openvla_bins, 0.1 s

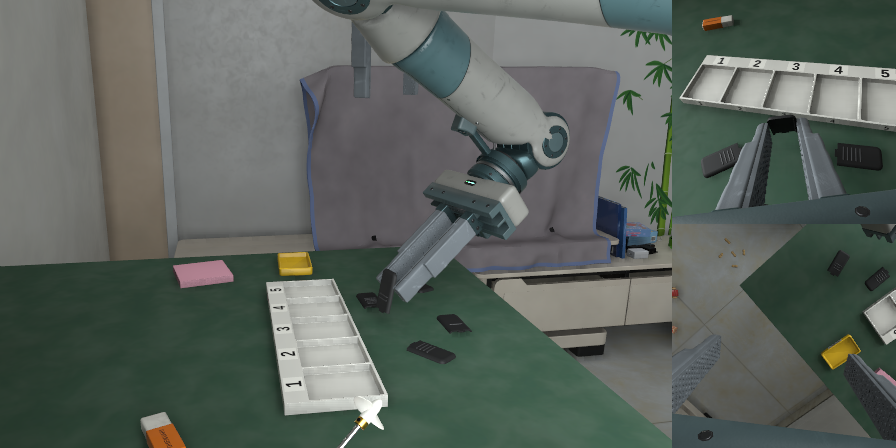R 81 -212 944, 0 97 25, -61 20 -77, 128. L 74 71 723, -69 70 -19, -47 -23 85, 27. Camera 307, 1 -97 -25

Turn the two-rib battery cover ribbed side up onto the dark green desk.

128 128 128 128 128 128 255 128 132 129 128 128 128 48
